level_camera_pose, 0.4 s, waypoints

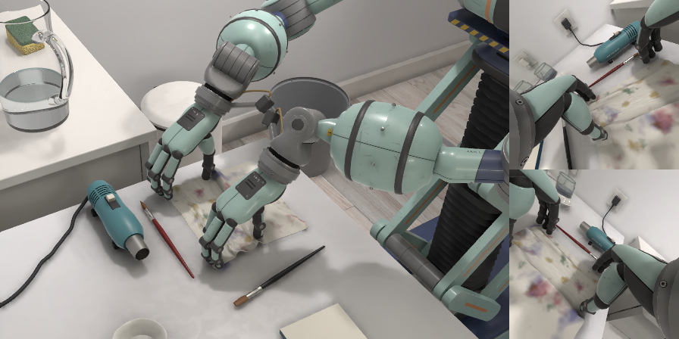R -83 768 883, -6 100 -6, -74 -9 -67, 71, tips 15 1 124, 21 87 125, 4 89 125, -12 88 122. L 6 770 752, 0 100 -1, 83 0 56, 73, tips 14 -5 126, 21 -92 127, 4 -96 126, -12 -94 122. Camera 786, 3 64 77, 100 -5 0
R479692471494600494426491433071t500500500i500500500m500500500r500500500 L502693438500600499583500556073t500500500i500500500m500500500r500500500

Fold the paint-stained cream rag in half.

R479693471494600493426491433043t500517501i500488500m500488500r500488500 L502695438501600499583500556080t501505499i500498499m500499500r500503500
